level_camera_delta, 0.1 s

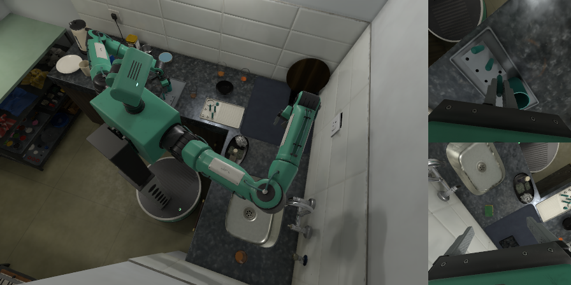R 365 860 472, 0 100 0, -79 0 62, 110. L -307 1292 1031, 1 100 0, -46 1 89, 12. Base. Camera 2223, 3 91 42, 100 -4 0

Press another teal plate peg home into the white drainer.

R500500500500500500500 L518464493500501500488 B500500500
